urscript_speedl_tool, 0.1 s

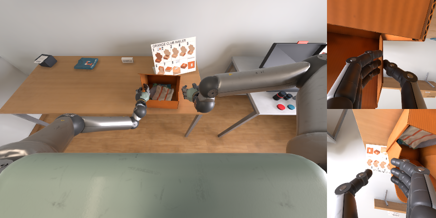R 167 507 425, 2 58 81, -95 27 -17, 40, tips 0 -30 145, 23 28 147, 0 28 147, -23 28 147. L -148 626 537, -3 22 98, -100 7 -5, 0, tips 0 9 144, 23 -7 145, 0 -8 146, -23 -8 146. Base. Head 0 60. Camera 1620, 0 87 49, 100 0 0

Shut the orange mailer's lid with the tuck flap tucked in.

speedl(in_tool([-0.062, -0.041, -0.060, -0.14, 0.35, -0.55]), a=5) # right
rq_move(169) # right
set_thumb([0.000, 0.000, 0.000]) # right
set_index([0.000, 0.000, 0.000]) # right
set_middle([0.000, 0.020, 0.000]) # right
set_ring([0.000, 0.000, 0.000]) # right
speedl(in_tool([0.000, 0.000, 0.000, 0.00, 0.00, 0.00]), a=5) # left
rq_move(255) # left
set_thumb([0.000, 0.000, 0.000]) # left
set_index([0.000, 0.000, 0.000]) # left
set_middle([0.000, 0.000, 0.000]) # left
set_ring([0.000, 0.000, 0.000]) # left
set_base([0.000, 0.000, 0.00])
set_head([0.00, 0.00])
